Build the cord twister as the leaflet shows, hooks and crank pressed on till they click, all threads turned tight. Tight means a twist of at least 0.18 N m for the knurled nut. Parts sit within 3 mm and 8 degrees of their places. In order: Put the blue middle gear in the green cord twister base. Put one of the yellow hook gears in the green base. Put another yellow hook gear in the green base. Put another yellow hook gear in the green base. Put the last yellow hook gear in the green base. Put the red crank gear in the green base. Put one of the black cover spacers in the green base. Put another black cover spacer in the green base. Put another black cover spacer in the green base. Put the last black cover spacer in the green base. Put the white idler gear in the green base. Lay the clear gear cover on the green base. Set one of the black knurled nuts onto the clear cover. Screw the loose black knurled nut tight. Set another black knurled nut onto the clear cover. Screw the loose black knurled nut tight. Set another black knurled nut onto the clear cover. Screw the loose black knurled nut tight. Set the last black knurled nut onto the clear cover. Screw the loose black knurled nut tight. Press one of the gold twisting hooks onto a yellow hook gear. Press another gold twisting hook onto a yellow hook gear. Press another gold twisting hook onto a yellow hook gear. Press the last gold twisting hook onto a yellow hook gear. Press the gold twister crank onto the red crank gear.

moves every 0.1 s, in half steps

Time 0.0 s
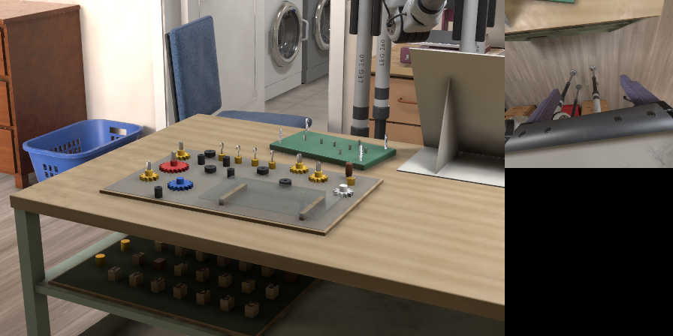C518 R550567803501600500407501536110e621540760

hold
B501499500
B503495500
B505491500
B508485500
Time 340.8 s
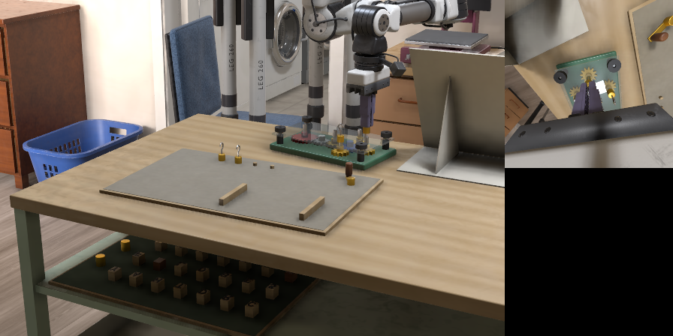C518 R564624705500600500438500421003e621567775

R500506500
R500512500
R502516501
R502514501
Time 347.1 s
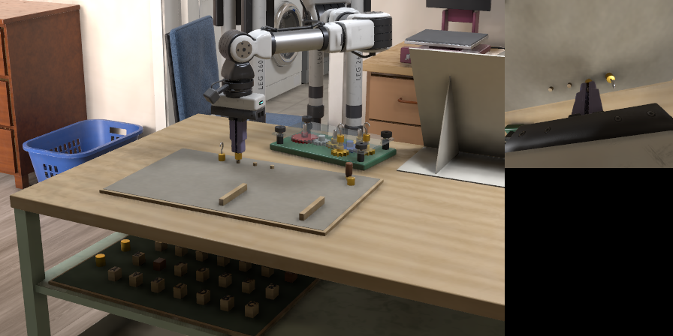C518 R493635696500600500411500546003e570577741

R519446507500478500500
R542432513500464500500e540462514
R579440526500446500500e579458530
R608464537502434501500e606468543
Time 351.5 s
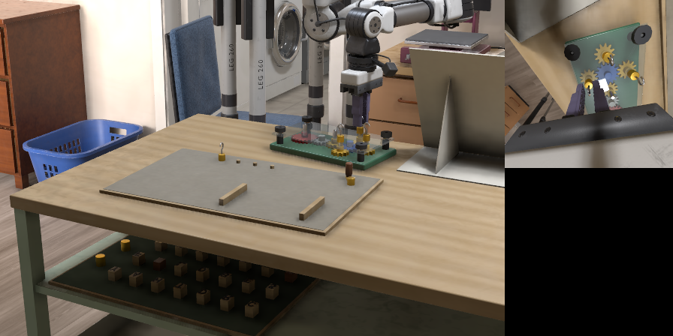C518 R563627720501600500438501422016e627567783

R500490500
R498472499
R495446497500502500500
R482430496500508500500
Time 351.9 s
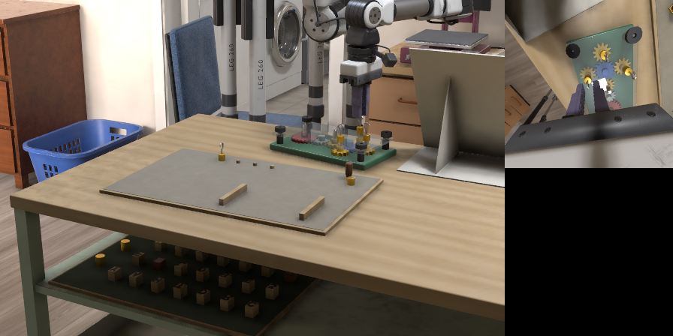C518 R562622720501600500438501422016e626565783

R442446486500524500500e467472462
R401476476500542500500e442486426
R374496468500556500500e424498407
R369500468500562500500e417504408
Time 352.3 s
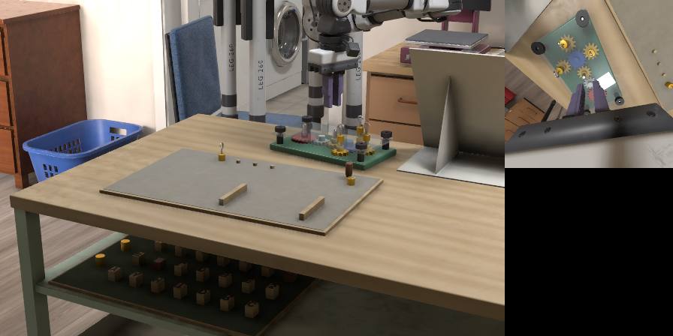C518 R543615715501600500417501444016e616562771

R369500470500566500500e411512412
R370500471500568500500e404512418
R371500469500570500500e398510426
R371500469499570502500e395508436
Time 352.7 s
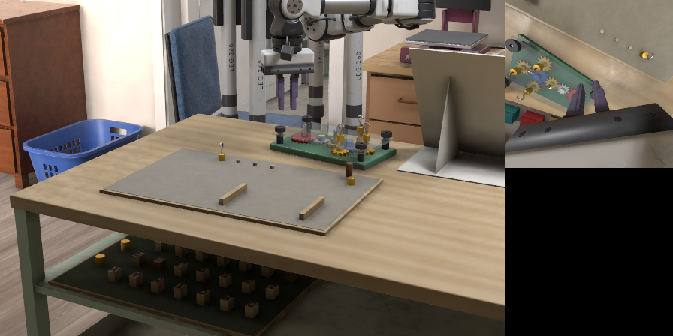C518 R517615709501600501401501488016e597564754

R369500468499568502500e388512441
R369500468499566502500e382510450
R371502469499562502500
R381510471497556501500
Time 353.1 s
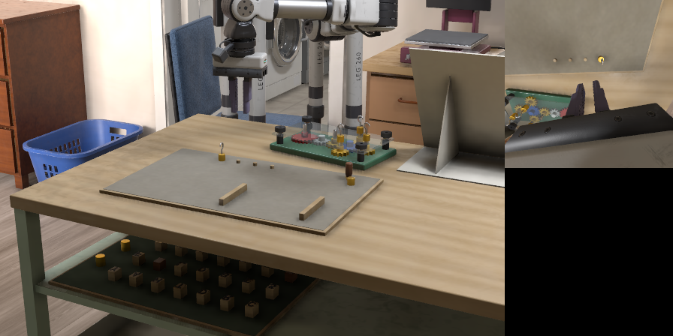C518 R491615702500600501406500533016e574566744

R419538480498540499500
R462568491498522499500e466530488
R493568497499508502500
R503546499
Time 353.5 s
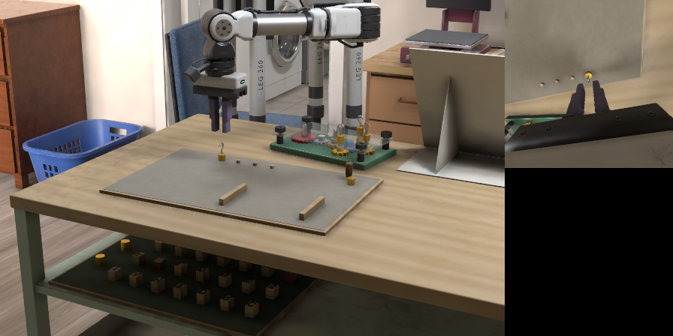C518 R483626701500600500411500547016e563572741

R503520499
R500508500
hold
hold
hold
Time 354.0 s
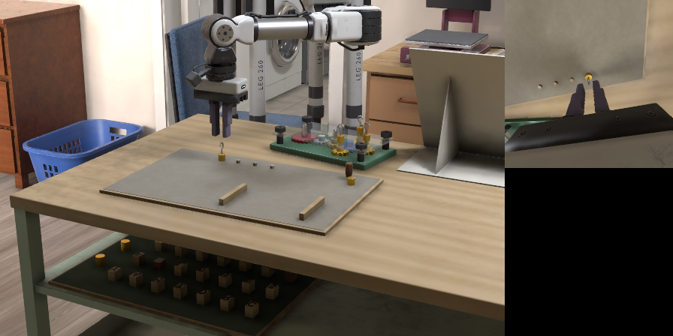C518 R483627701500600500411500546016e564573741

R500508500
R500520500
R500538500
R502548501
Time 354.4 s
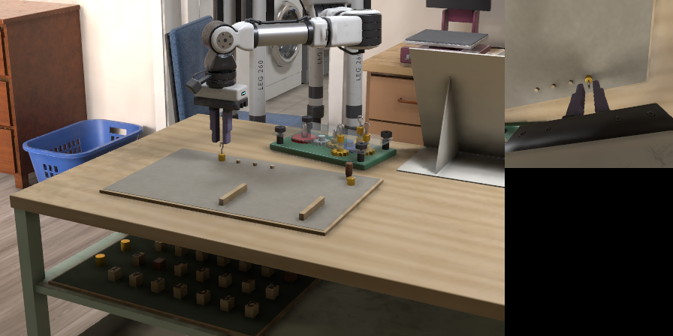C518 R483631701500600500411500546016e564575740

R502544501
R500530500500500500484
R500514500
hold
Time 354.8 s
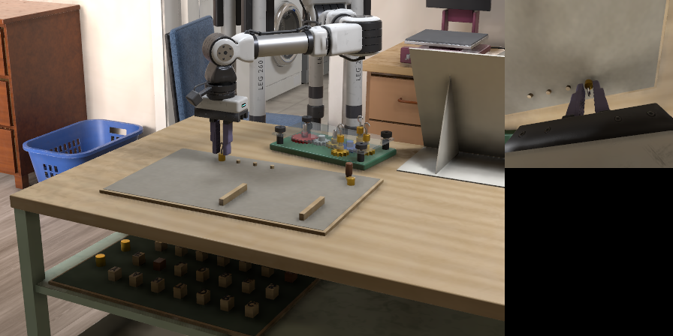C518 R483638701500600500411500546012e564579740

hold
hold
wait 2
R500494500
R500486500e496484500
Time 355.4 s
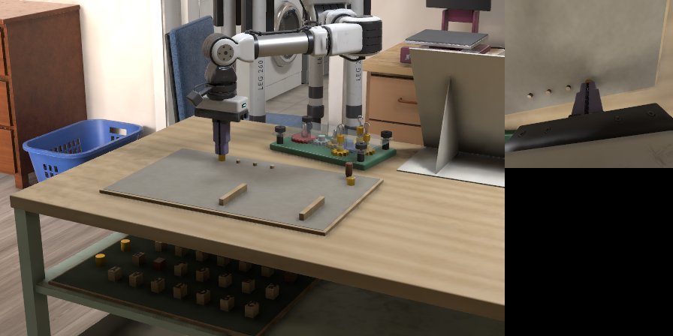C518 R483637701500600500411500546003e565579740

R500476500500498500500
R502468501500492500500
R514450502500480500500
R533438509500464500500
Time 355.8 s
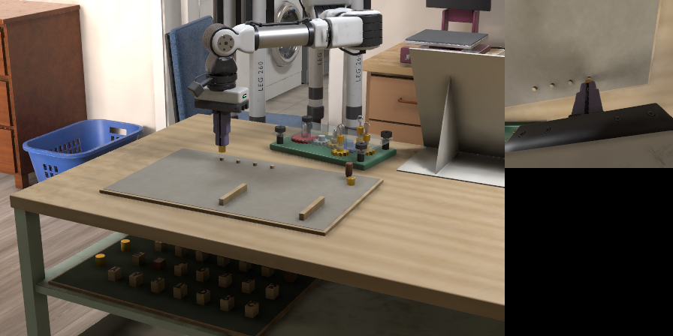C518 R484633701500600500410500543003e565575741

R568440516500446500500e565464517
R600458527501434498500e595466529
R620478532503426499500e614474540
R625496534502422501500e618484550
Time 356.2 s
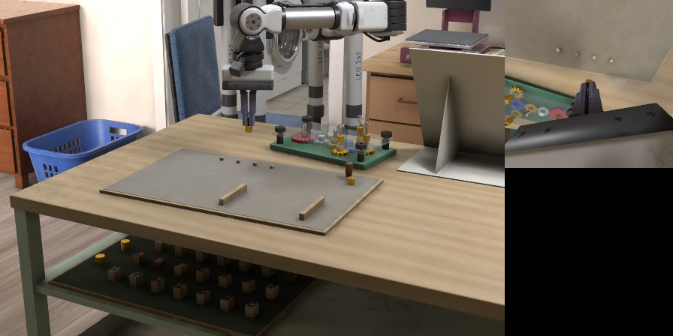C518 R499622705500600500400500506003e582569746

R626500532502420501500
R627502535501422498500
R627500535501424498500e600490569
R624502533500428500500e596484578
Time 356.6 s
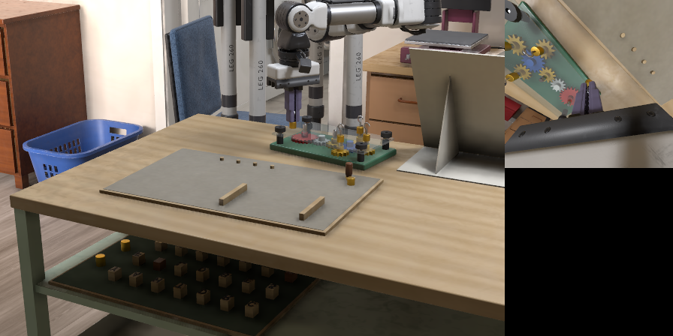C518 R527622713501600500414500448003e604567758

R612502530502438501500
R594504526502452501500
R565506517501472498500
R541508510501488498500
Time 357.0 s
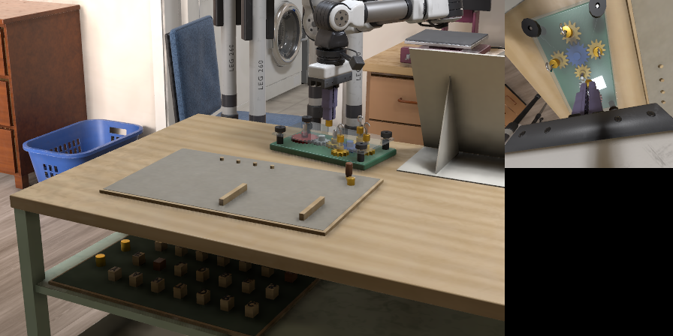C518 R546623718500600500437500422003e618566772

hold
R505502503
R500500500
hold
hold
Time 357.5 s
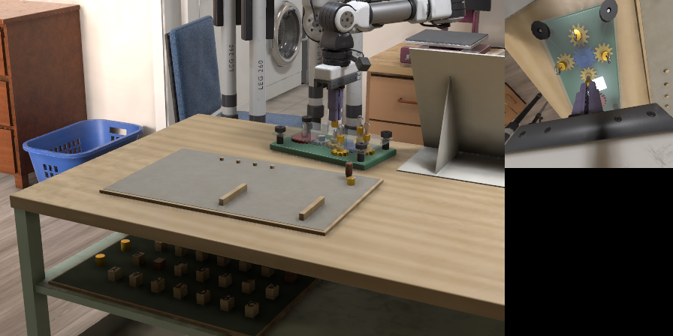C518 R548624718501600501438501422003e619566773

R500506500
R502512501
R502516501
R502516501
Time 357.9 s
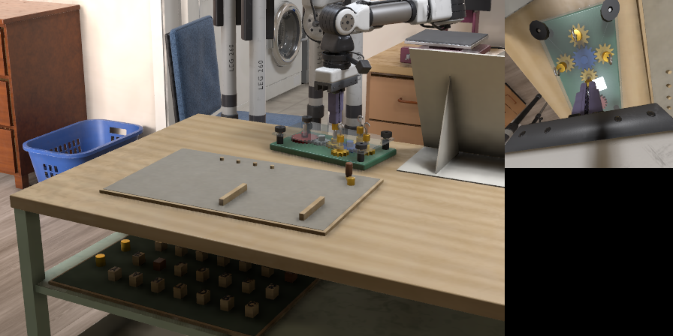C518 R548626718501600501438501422003e619567773

R500518500
R500520500e502502501
R500518500
R500520500
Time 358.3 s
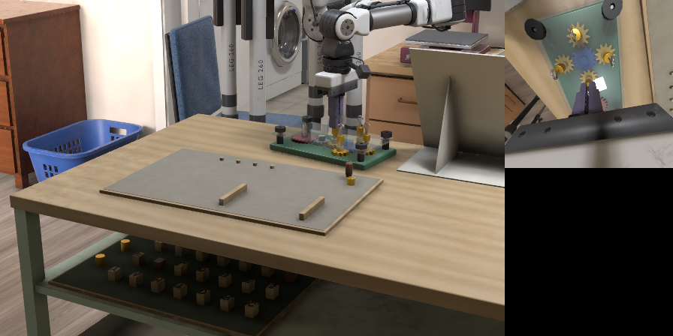C518 R548628718501600500438501422003e619567773

R500524500
R501528498
hold
hold
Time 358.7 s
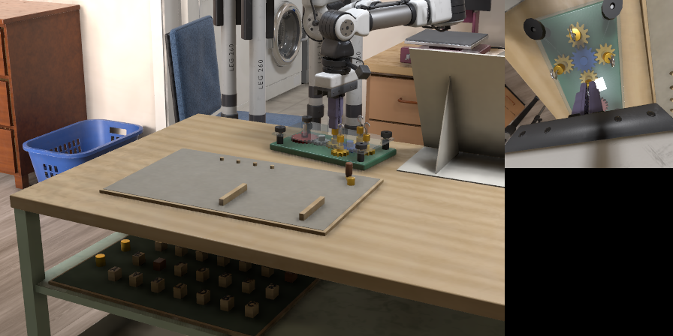C518 R548628718501600500438500422003e619568773

R500528500
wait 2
R501510498
R501496498
R500494500
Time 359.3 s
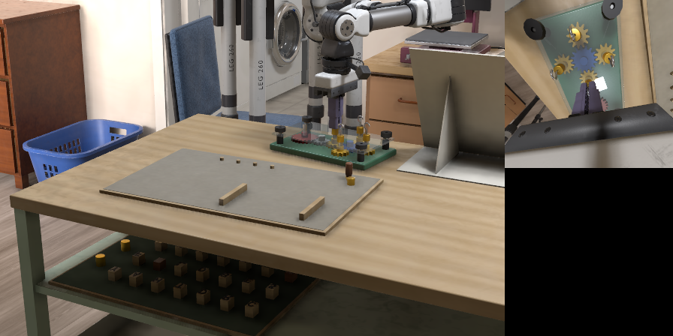C518 R548628718501600501438501422003e619568773

R500492500
R500494500
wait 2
R500494500500500500513
hold
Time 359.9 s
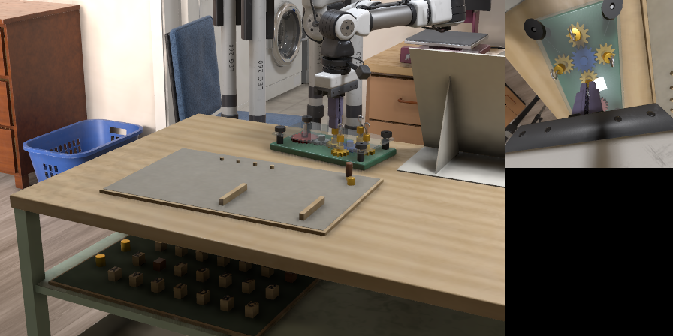C518 R548628718501600501438501422003e619568773

hold
hold
R500494500
R500480500
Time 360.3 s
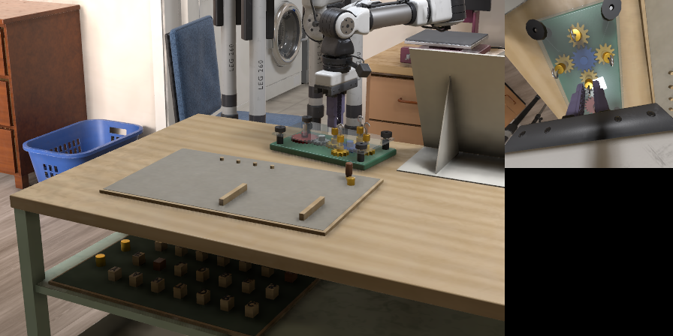C518 R548627718501600501438501422016e619567773

R500458496500506500500
R501434487500514500500e491468500
R501436465500536500500e482474487
R503462437500564500500e472498469
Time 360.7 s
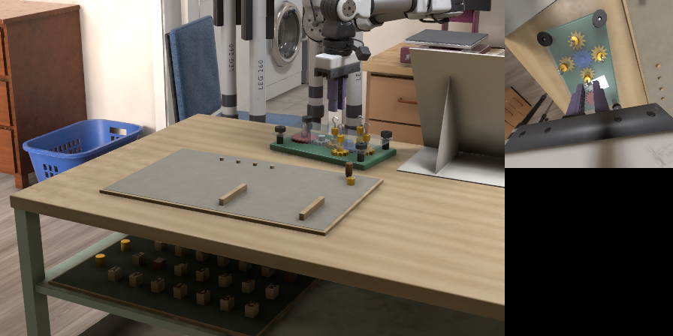C518 R548616715501600500430501429016e618563772

R504492420500584500505e468522459
R506502417500590500500e465524457
R504502420500592500500e462522458
R504502425498594499500e461518460
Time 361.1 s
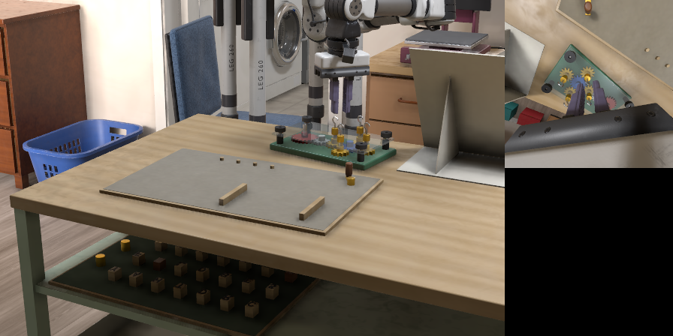C518 R549614700500600501402500481017e611567764

R504504425498594499500e459514461
R505502427498592499500
R503502427498592499500
R503502427498592499500
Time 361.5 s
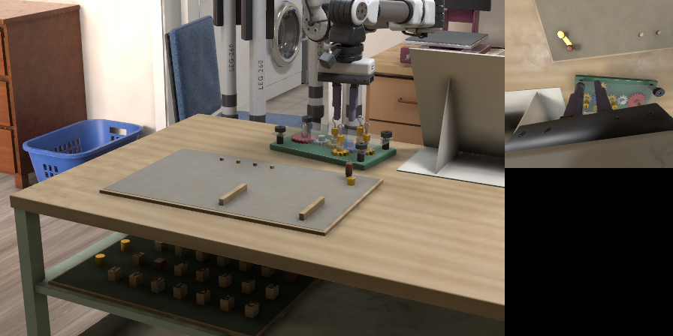C518 R550615685500600501410500543021e602570756

R503502427500592500500e443502462
R504500425498592499500
R504500420498594499500
R505504418498594499500
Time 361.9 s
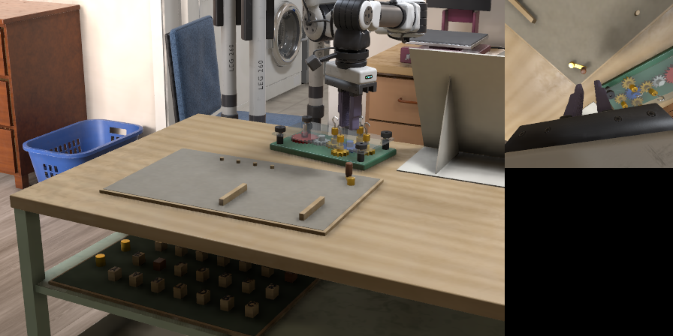C518 R551614670500600501453499588021e590571749

R504524429498582499500
R503556455498562499500
R502572481498538499500e492528494
R501562494498518499500e505526498
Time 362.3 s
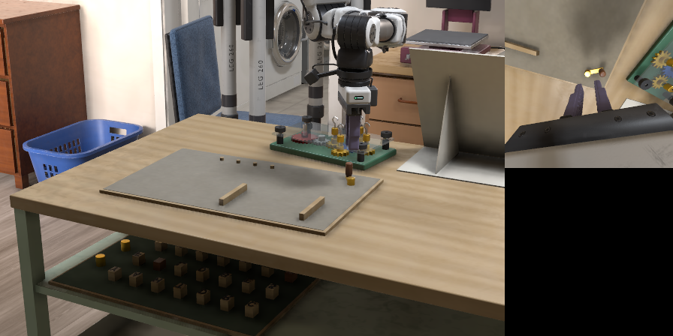C518 R551623660500600501497499600021e580576744

R501536498e508516502
R498516499e503512499
Re502500501
hold
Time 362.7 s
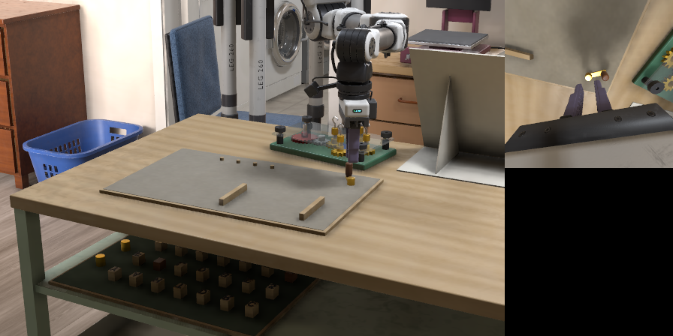C518 R551628660500600500499500600021e580578744

R500500500
R500502500
R500512500499498502500
R500524500
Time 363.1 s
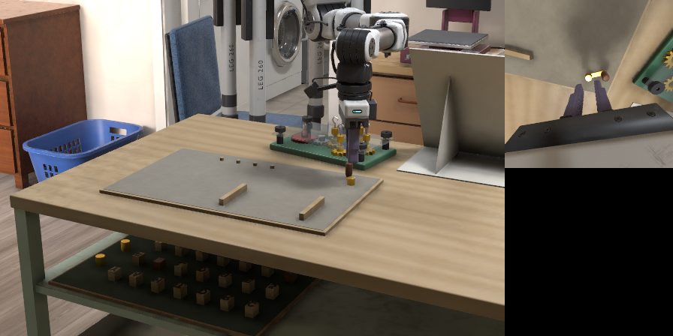C518 R551629660500600500499500600021e581578744

R500542500499498502500
R500554500
R500552500
R500538500500500500479
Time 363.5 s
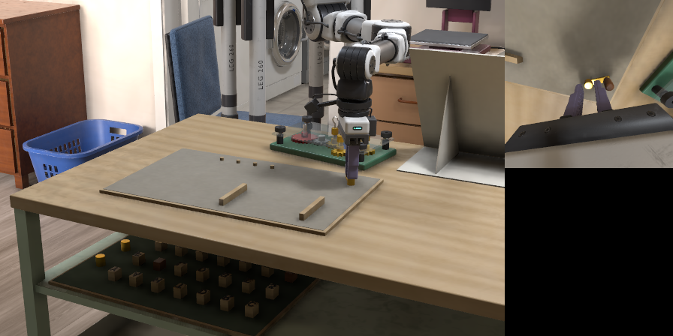C518 R551638660499600500498500600021e582583744

R500518500
hold
hold
hold
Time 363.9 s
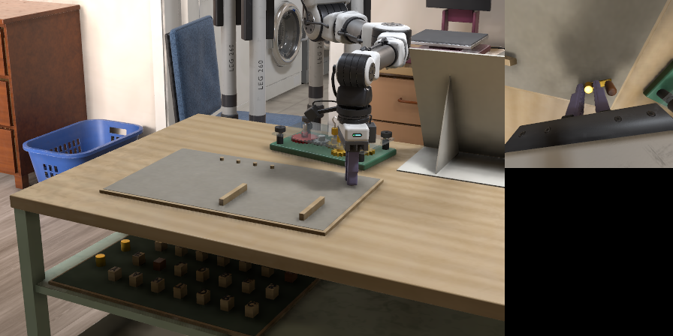C518 R551640660499600500498500600015e582585745

hold
R500498500
R501486498500498500500
R499470502500494500500
